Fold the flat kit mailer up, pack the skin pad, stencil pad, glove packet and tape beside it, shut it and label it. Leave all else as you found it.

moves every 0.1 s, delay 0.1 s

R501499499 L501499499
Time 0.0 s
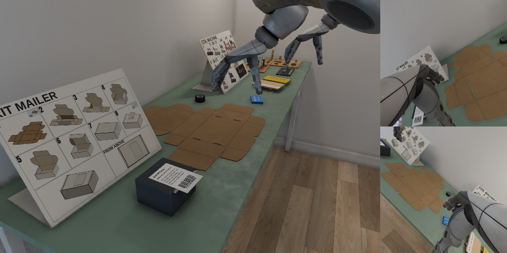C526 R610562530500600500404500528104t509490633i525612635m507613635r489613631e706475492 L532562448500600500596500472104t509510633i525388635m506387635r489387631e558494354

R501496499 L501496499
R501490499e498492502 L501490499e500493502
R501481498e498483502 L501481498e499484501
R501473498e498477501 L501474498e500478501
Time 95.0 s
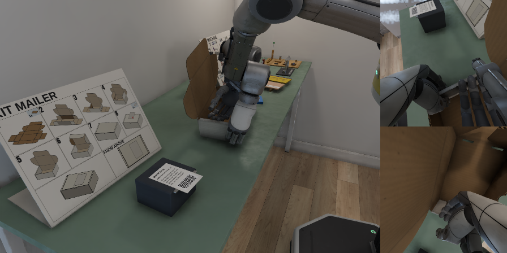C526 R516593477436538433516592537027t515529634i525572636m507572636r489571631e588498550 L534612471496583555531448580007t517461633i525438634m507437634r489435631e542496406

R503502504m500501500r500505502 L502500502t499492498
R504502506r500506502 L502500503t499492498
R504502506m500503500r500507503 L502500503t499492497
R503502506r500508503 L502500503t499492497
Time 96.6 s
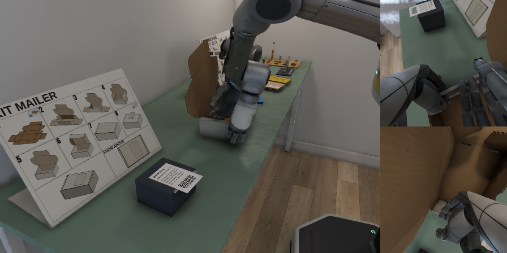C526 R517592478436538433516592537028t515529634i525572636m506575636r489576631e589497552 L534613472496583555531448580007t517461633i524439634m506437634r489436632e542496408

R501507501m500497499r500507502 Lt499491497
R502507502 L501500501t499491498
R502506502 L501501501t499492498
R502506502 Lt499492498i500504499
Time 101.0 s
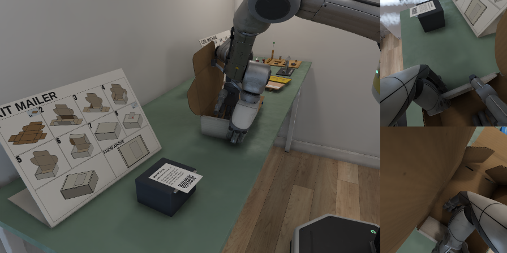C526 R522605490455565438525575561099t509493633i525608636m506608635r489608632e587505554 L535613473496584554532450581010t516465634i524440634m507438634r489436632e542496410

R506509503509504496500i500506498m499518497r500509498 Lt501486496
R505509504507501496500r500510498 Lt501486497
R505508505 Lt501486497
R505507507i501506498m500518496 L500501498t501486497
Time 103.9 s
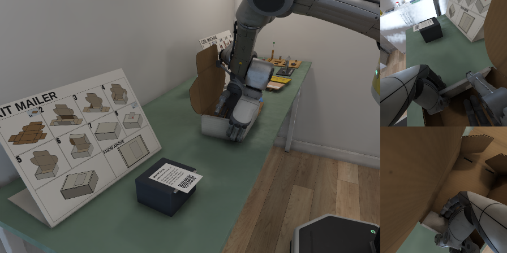C526 R522604487447549431522587545053t513516634i525585636m506586635r489586631e591507561 L535613474492592539541467585006t517460633i524438634m507437634r489436632e545494423

R501500500t500501500i500500499 L502498500t501485495
Ri500501500 L503498499t501485495
Lt501485494
Lt501485494
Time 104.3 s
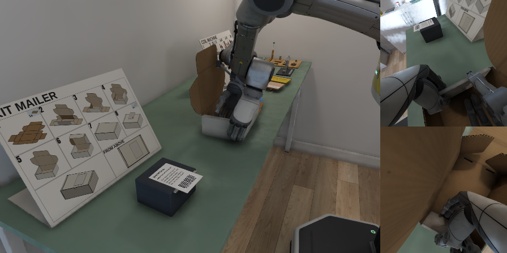C526 R522604488447549431522587545051t513517634i525585635m506585635r489586631e591508561 L536612474492592539541467585006t517460633i524438634m507437634r489436632e545493423

Lt501485494
R501500500 Lt501485495
R502502500500499500500 L500501500t501485495
R502505500500498500500 L500502500t501485495
R502506500 L501503500t501485495
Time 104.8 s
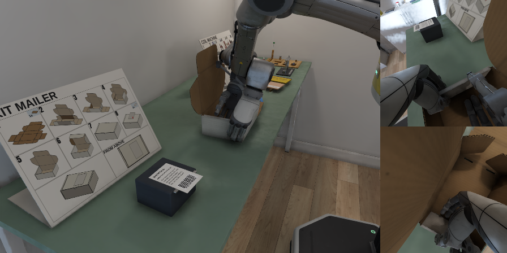C526 R522604488448549430521587545052t513517634i525585635m506585635r489586631e591508561 L536613474492592539541467585006t517460633i524438634m507437634r489436632e545494423

R502506500 L501503500t501485494
Lt501485494r499501500
R501502499 Lt501485494
Lt501485494r500501500
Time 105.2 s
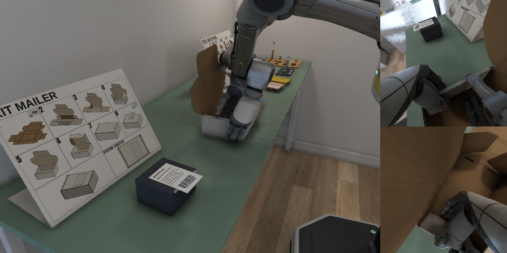C526 R523606488448549430521587545054t513515634i525585635m506585635r489586631e591510562 L536613474492592539541467585006t517460633i524439634m507437634r488436632e545494423

Rt501504500 Lt501485494
Lt501485495
Rt501505500 Lt501485495
R501502499t501506501 Lt501485495
R501503499 Lt501485495
R501504499t501507500 Lt501485495
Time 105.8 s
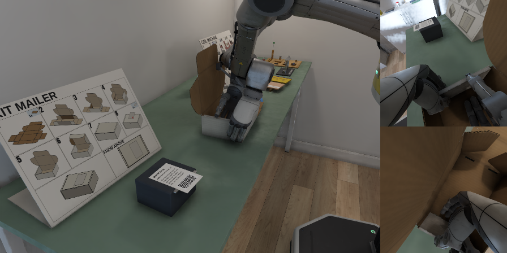C526 R523606488448549430521587545055t512514634i525585635m506585635r489586631e590510562 L536613474492592539541467585006t517460633i524439634m507437634r489436632e545494423

R501505499 Lt501485495
R501506499t502510499 Lt501485494
R501506499 Lt500486494
Rt502513499 Lt500486495i500508497r500502500
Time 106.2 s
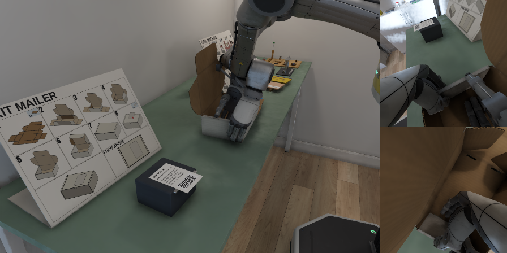C526 R523607488448548429520587544058t512511634i525585635m506585635r489586631e590511562 L536613474492592539541467585005t517459633i524438634m507437634r489436632e544494423

R501504499t501509500i500499500r500499500 Lt500486495
Rt501510499i500494500m500498500r500495500 Lt500486495
Rt501510499i500494500r500493500 Lt500486495r500502499
Rt501512499i499495500m500498500 Lt500486495
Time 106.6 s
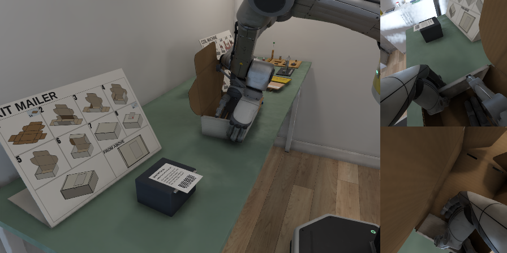C526 R523608488448548429520587545052t513514634i525581635m506581635r489582631e590512562 L536613474492592539541467585005t517460632i525438634m507437634r489437633e544494423

Rt501513499i499497500 Lt500486495
R501502499t500509499i500501500m500501500 Lt500486495
R501496500t500506500 Lt500486495
R501490499t500505500i500503500e500493498 L502501501t500486495
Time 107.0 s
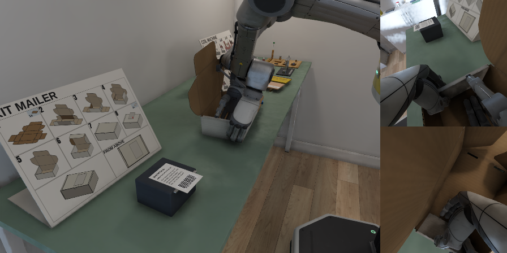C526 R523608488448548429521587545050t513514634i524579635m506581635r489578631e590512562 L536613474492592539541467585005t517460632i525439634m507437634r489437632e544494423

R499489496t500502500i500505500m500504500r500507500e498493495 L502500501t500486495r500501500
R497492492t500499500e496498493 Lt500486495
R498498492e496503494 L501500500t500485495
R499504496t500499500e497505496 Lt500485495m500505499r500502500
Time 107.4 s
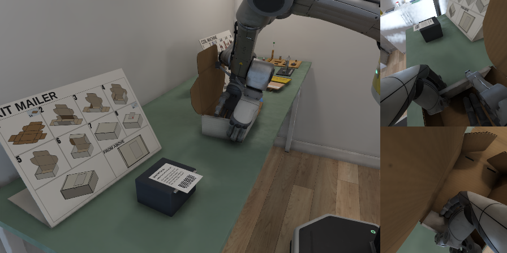C526 R522605486448549430521587545050t513518634i524584635m506585635r489585631e590509561 L536613474492592539541467585006t517460633i525439634m507438633r489437632e545494423

R501504500e499506500 Lt500485495
R502502502 Lt500485495
R504501504 L501500501t500485494m499504498r500503499
R504501504 Lt500485494
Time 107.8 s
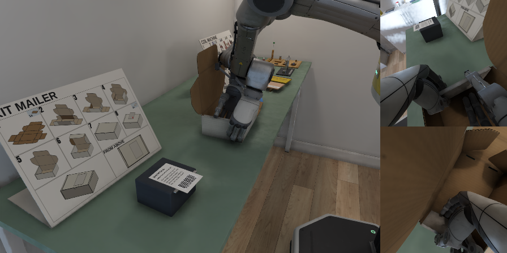C526 R522606486448549430521587545052t513516634i525584635m506585635r489585631e589509560 L536613474492592539541467585006t517461633i525439634m507438634r489437633e545494423

Lt500484494
L501500500t500484494
Rt500503500 Lt500484495r500502500
Lt500484495
Rt501504500 Lt500484495
Lt500484494
R501500500 Lt500484494
R501501501t501504500 Lt500484494
R501503501t501505500 Lt500484494
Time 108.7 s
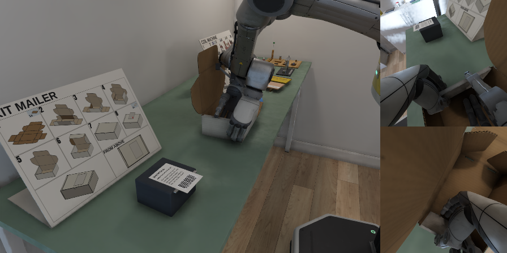C526 R522606487448549430521587545053t513515634i525584635m506585635r489585631e590509561 L536613475492592539541467585006t517461633i525439634m506438634r489437633e545494424

R501504501 Lt500484494
R502505501 Lt500484494
R502506501t501509499 Lt500484494
R502506501t502511499 Lt500484494
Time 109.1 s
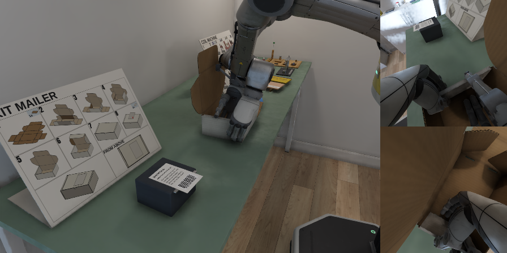C526 R522607487448549430521587545058t512511634i525584635m506585635r489585631e590510561 L536613475492592539541467585006t517461633i525439634m506438634r489437633e545494424

R501507500t502513499 Lt500484494
R502507500t503516499 Lt500484494
R502506500t503519499 Lt500484494
Rt504521499 Lt500485494
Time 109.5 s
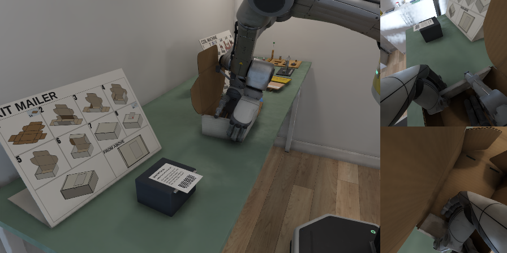C526 R522608488448548429521587544061t512507634i525584635m506585635r489585631e590512561 L536613475492592539541467585006t517461633i525439634m506438634r489437633e545494424

Rt504523499m500500501 Lt500485494
Rt504525499 Lt500484495m500504499
Rt505527498 Lt500484495
Rt505528498 Lt500484495
Rt505529497 Lt500484494
Rt505531497 Lt500484494
Rt506532496 Lt500484494r500503499
Rt506533496 Lt500484494
Rt506534495 Lt500484494
R502500500t506534495 Lt500484494
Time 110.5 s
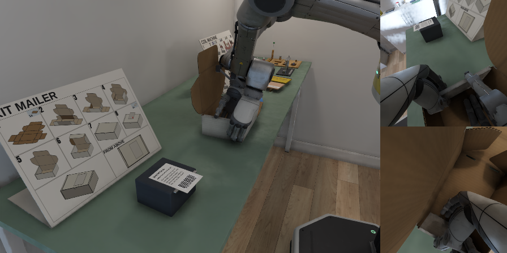C526 R522608487448548429520588544058t512510634i525584635m506585636r489585631e590512562 L536613475492592539541467585006t517461633i525439634m506438634r489437633e545494424

R501492499t506534494 Lt500484494
R502491500t506532494 Lt500484494
R503496504 Lt500484494
R503502505t504520495 Lt500484494i499506498
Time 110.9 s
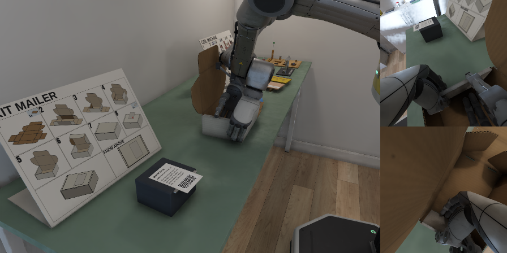C526 R522605487448548429521587545044t514525633i525584635m506585636r489585631e590509561 L536613475492592539541467585006t517462634i525440634m506438634r489437633e545494424

R502507505t503516496 Lt500483494i499505498
R502509504t503515496 Lt500483494
R503510505t503514497 Lt500483494m500503499
R503511504t503515497 Lt500483494
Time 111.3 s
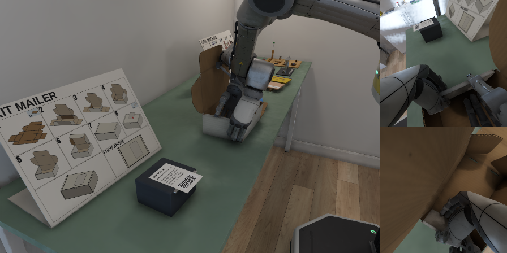C526 R522605487448548429520587545046t514523634i525584635m506585636r489585631e591509562 L536613475492592539541467585006t517462634i524441634m506438634r489437633e545494424

R503511504t503516497 Lt500483494r500504499
R503512503 Lt500483494
R503512503 Lt500483494
R503511502t504523497 Lt500483494
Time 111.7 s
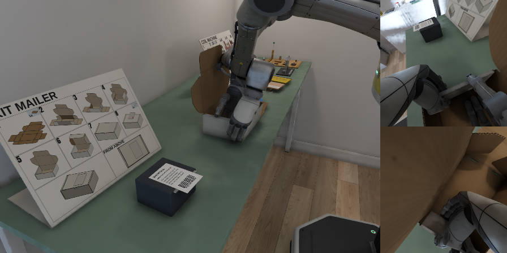C526 R523607489448548429520587544054t513514634i525584635m506585636r489585631e591511563 L536613475492592539541467585006t517462634i524441634m507438634r489437633e545494424

Rt505526497 Lt500483494
Rt505528497 Lt500483494
Rt505530496 Lt500483494
Rt505531496 Lt500483494
Rt506532496 Lt500483494i499504499
R502507501t506533496 Lt500483494
R503497500502502499500 Lt500483494
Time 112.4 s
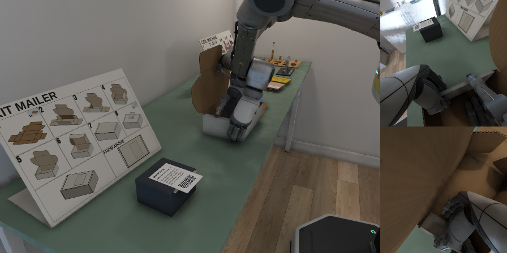C526 R523608489448547429520588544058t512510634i525584635m506585636r489585631e591512563 L536613475492592539541467585006t517462634i524440634m507438634r489437633e545494424

R503486498502505499500t506532495 Lt500483493
R502486498502505499500t505530494 Lt500483493r500504498
R502493500 Lt500483494
R502499503t502513496 L501500499t501482494i499502499r500505498
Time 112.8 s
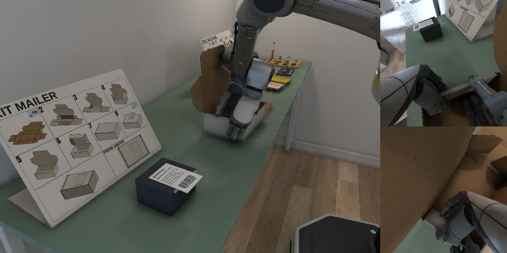C526 R523604488445549432523587544039t515529633i525584635m506585636r489585631e591506561 L536613475492592539541467585007t516463634i524442634m507438634r489436633e545494424

R503502504t501508498 Lt501482494
R503504504t501505499 Lt501482494
R503506503t501503499 Lt501482494i500502499
R502507502t500502499 Lt501482494
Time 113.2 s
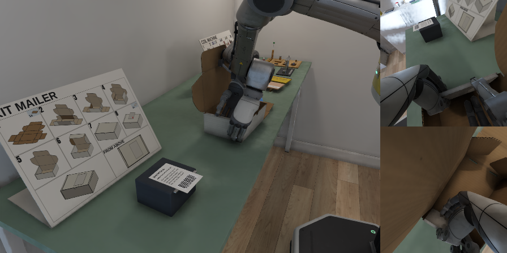C526 R523603489445549433523587544040t515529633i525584635m506585636r489585631e591506561 L536613475492592539542467585007t516463634i523442634m507438634r489436633e545494424

R502507501t500503499 L501501499t501482494
R502506501t501503499 Lt501482493
Rt501504500 L501502499t501482493
Rt501505500 Lt501482493
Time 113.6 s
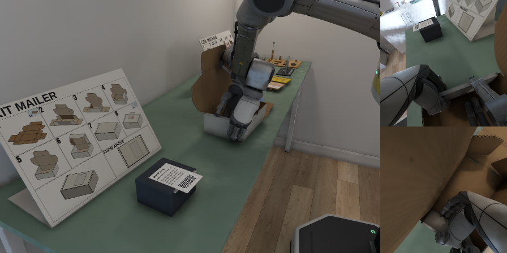C526 R523605489444549433523587544048t514521633i525584635m506585636r489585631e591507561 L536613475492592539542467585006t516463633i524441633m507438634r489436633e545494424

Rt501506500 Lt500482494
Rt501506500 Lt500483494
R501501499 Lt500482494
Lt501482494
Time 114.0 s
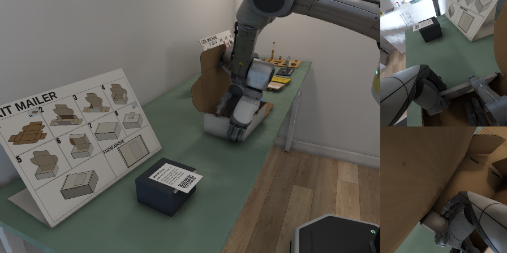C526 R523606490444549433524587544050t513518634i525584635m506585636r489585631e591507561 L536613475492592539542467585006t516462633i524441633m507438634r489436633e545494424

R502498498500503500500 Lt501482494
R503495498500507500500e496486488 Lt501482494
R503494498501506500500t501505499 Lt500482494
Lt500482494
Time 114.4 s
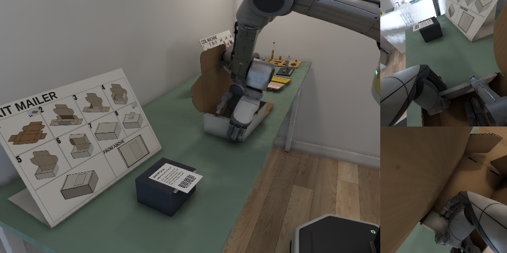C526 R524605489442549435526587542048t514520634i525584635m506585636r489585631e590504559 L536613475492592539542467585006t516462633i524441633m507438634r489436633e545494424

R502499501t500499500 Lt500482493
R503500503t499495501 Lt500483493
R503500503t499494501 Lt500483493
Lt500483494
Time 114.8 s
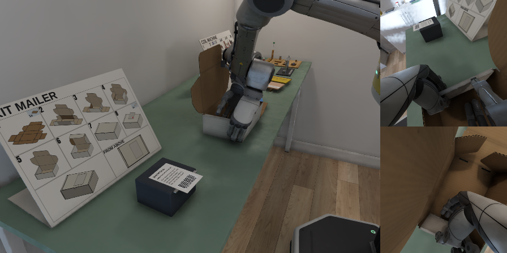C526 R524604490440549437527587542047t514521634i525584635m506585636r489585631e590502558 L536613474492592539541467585006t517461633i524440634m507438634r489437633e545494424

R501501500 Lt500483494
R501502499 Lt500483494
R501503499 Lt500483494
R501503500 Lt500483494
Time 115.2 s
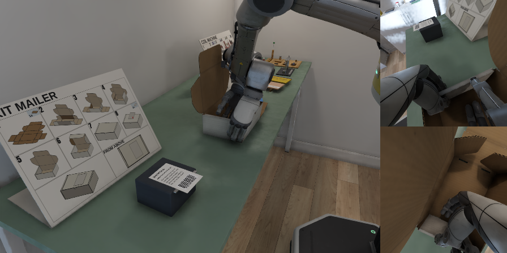C526 R525605490440549437527587543051t513517634i525584635m506585636r489585631e590502558 L536613474492592539541467585006t517462633i524440634m507438634r489437633e545494424

R501504500 Lt500483494
R502505500 Lt500483494
R502505501 Lt500483494
R502505501 Lt500483494
